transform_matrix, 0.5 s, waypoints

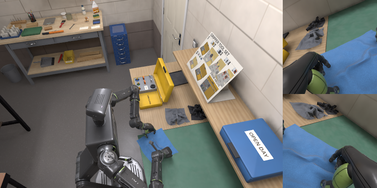R 419 -86 27, -9 21 -97, 94 34 -1, 35, tips 15 12 124, 15 81 126, 7 43 74, -10 40 66, -21 39 60. L 355 95 28, 8 -21 -97, -94 -33 0, 37, tips 15 -11 124, 15 -82 125, 6 -44 74, -10 -40 66, -21 -39 60. Base. Camera 207 -699 1397, 8 68 -73, 98 -18 -6
right matrix: -0.329 0.940 -0.092 0.419 0.916 0.342 0.210 -0.086 0.228 -0.015 -0.973 0.027; gripper: 0.035; thumb: 0.015 0.012 0.124; index: 0.015 0.081 0.126; middle: 0.007 0.043 0.074; ring: -0.010 0.040 0.066; little: -0.021 0.039 0.060
left matrix: 0.322 -0.944 0.079 0.355 -0.919 -0.331 -0.214 0.095 0.229 -0.004 -0.973 0.028; gripper: 0.037; thumb: 0.015 -0.011 0.124; index: 0.015 -0.082 0.125; middle: 0.006 -0.044 0.074; ring: -0.010 -0.040 0.066; little: -0.021 -0.039 0.060
base: 0.000 0.000 0.000

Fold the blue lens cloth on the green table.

right matrix: -0.330 0.940 -0.091 0.420 0.916 0.342 0.210 -0.085 0.229 -0.014 -0.973 0.027; gripper: 0.040; thumb: 0.015 0.009 0.124; index: 0.015 0.084 0.126; middle: 0.007 0.042 0.073; ring: -0.010 0.040 0.065
left matrix: 0.321 -0.944 0.080 0.356 -0.919 -0.331 -0.214 0.096 0.229 -0.004 -0.973 0.027; gripper: 0.040; thumb: 0.015 -0.009 0.124; index: 0.015 -0.084 0.125; little: -0.021 -0.039 0.059
